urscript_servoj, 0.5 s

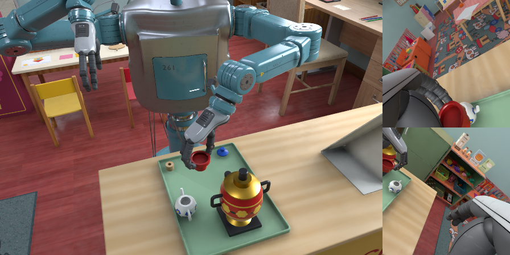R joints 114 64 -56 138 90 -105 71, 406 -242 310, 0 0 -100, 100 0 0, 96, tips 15 -12 123, 21 106 124, 4 106 125. L joints 109 24 -93 83 92 -52 5, 608 19 162, 0 -1 -100, -58 81 -1, 45, tips 15 -16 124, 21 -75 125, 4 -76 125. Torso joints 194. Base. Camera 1152 -32 682, -79 5 -61, 9 100 -3
servoj([1.9961, 1.1132, -0.9770, 2.4030, 1.5692, -1.8351, 1.2305]) # right
rq_move(0) # right
set_thumb([0.015, -0.012, 0.123]) # right
set_index([0.021, 0.106, 0.124]) # right
set_middle([0.004, 0.106, 0.125]) # right
servoj([1.8987, 0.4188, -1.6281, 1.4459, 1.6011, -0.9114, 0.0929]) # left
rq_move(136) # left
set_thumb([0.015, -0.016, 0.124]) # left
set_index([0.021, -0.075, 0.125]) # left
set_middle([0.004, -0.076, 0.125]) # left
set_torso([0.194])
set_base([0.000, 0.000, 0.0000])

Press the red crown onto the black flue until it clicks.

servoj([1.9936, 1.1142, -0.9784, 2.4038, 1.5670, -1.8334, 1.2300]) # right
servoj([1.9581, 0.3764, -1.4961, 1.0201, 1.8671, -1.1523, -0.4060]) # left
rq_move(175) # left
set_thumb([0.016, -0.033, 0.122]) # left
set_index([0.021, -0.064, 0.123]) # left
set_middle([0.005, -0.069, 0.124]) # left
set_base([0.000, 0.000, -0.0001])
